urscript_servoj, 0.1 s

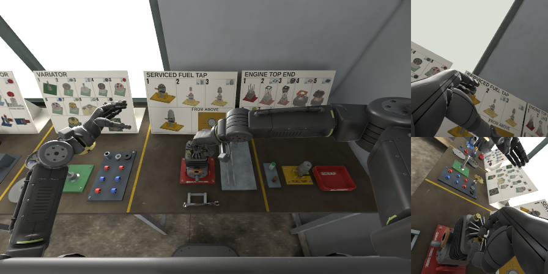R joints 82 35 -103 115 62 -43 25, 430 9 185, 0 0 -100, 42 91 0, 5, tips 17 27 90, 15 52 93, 5 37 59, -8 34 54, -17 34 48. L joints -7 34 14 116 85 -37 31, 504 255 299, 38 -90 -22, -92 -35 -17, 81, tips 13 10 103, 18 -89 104, 3 -89 105, -11 -90 102, -24 -88 86. Torso joints 814. Base. Head 0 53. Camera 128 1 677, 60 0 -80, 0 -100 0
servoj([1.4374, 0.6082, -1.7926, 2.0111, 1.0764, -0.7426, 0.4392]) # right
rq_move(238) # right
set_thumb([0.017, 0.027, 0.090]) # right
set_index([0.015, 0.052, 0.093]) # right
set_middle([0.005, 0.037, 0.059]) # right
set_ring([-0.008, 0.034, 0.054]) # right
set_little([-0.017, 0.034, 0.048]) # right
servoj([-0.1185, 0.5872, 0.2385, 2.0320, 1.4794, -0.6478, 0.5486]) # left
rq_move(0) # left
set_thumb([0.013, 0.010, 0.103]) # left
set_index([0.018, -0.089, 0.104]) # left
set_middle([0.003, -0.089, 0.105]) # left
set_ring([-0.011, -0.090, 0.102]) # left
set_little([-0.024, -0.088, 0.086]) # left
set_torso([0.814])
set_base([0.000, 0.000, 0.0000])
set_head([-0.0014, 0.9209])

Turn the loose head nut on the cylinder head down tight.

set_thumb([0.009, 0.027, 0.090]) # right
set_index([0.022, 0.051, 0.093]) # right
set_ring([-0.008, 0.034, 0.053]) # right
set_base([0.000, 0.000, -0.0001])
